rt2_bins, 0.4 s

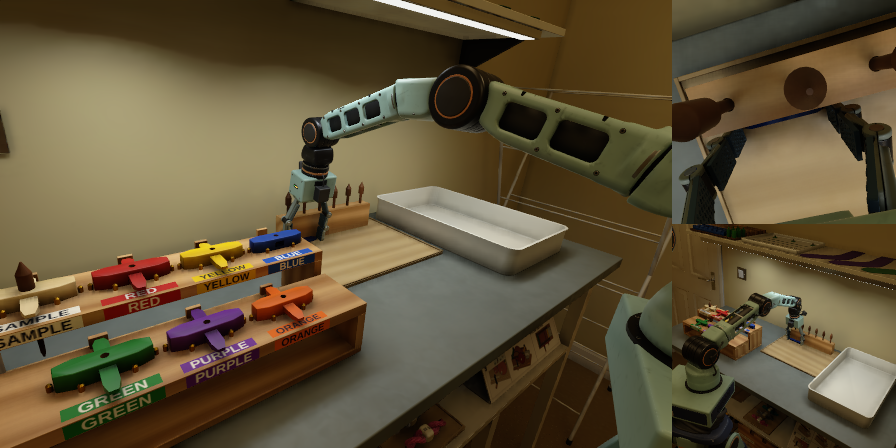R 732 -230 26, 16 -7 -98, -35 -94 0, 93. Base. Camera 224 499 409, 46 -81 -36, -85 -52 7

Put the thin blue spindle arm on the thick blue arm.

0 107 136 131 128 128 128 100 128 128 128
